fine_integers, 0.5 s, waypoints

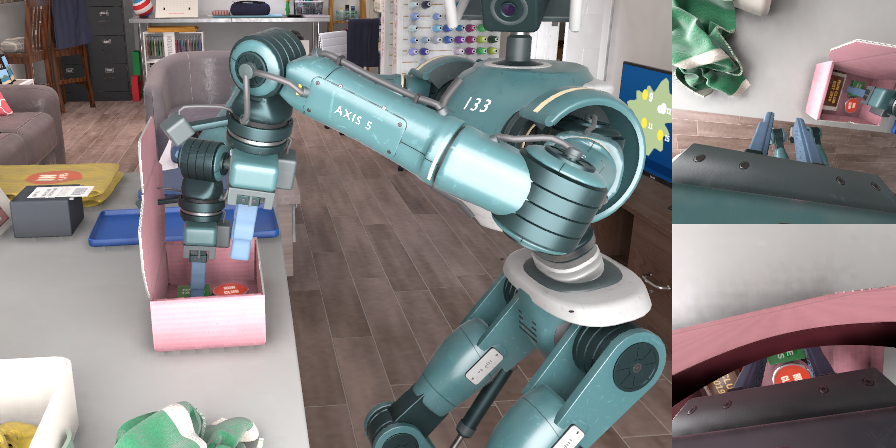R 534 -33 18, 10 -1 -99, -11 -99 0, 49. L 500 267 202, 14 -23 -96, -16 -96 21, 28. Base. Camera 599 1063 485, -24 -92 -32, -97 25 0
53445,-3332,1820,31282,-1651,1625,4860,50037,26739,20231,28983,-2095,2289,2841,0,0,0

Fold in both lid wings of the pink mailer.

53400,-3404,2852,31282,-1647,1633,6360,50160,26371,20323,28794,-2733,2460,2841,2,-3,-1
